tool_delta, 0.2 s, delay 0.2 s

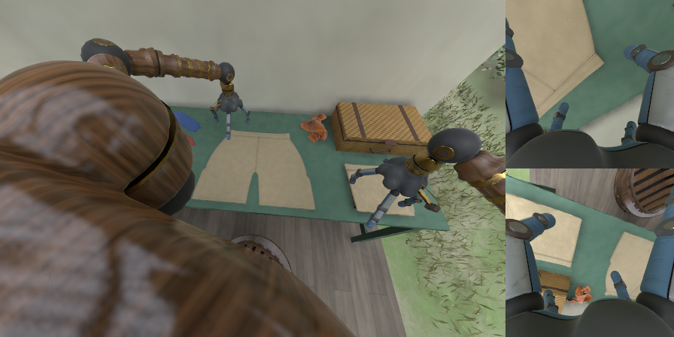R 468 599 240, 1 100 0, -85 1 52, 156, tips 0 -91 179, 146 0 158, 0 85 179, -146 0 158. L -121 721 737, 0 100 0, -100 0 7, 156, tips 0 91 179, 146 0 157, 0 -85 179, -146 0 157. Base. Head 37 60. Camera 1640, 0 87 49, 100 0 0

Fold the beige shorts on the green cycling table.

R509597512499500494471t500513500i500500500m500482500r500500500 L500500507500500501470t500487500i500500500m500519500r500500500 B500500500
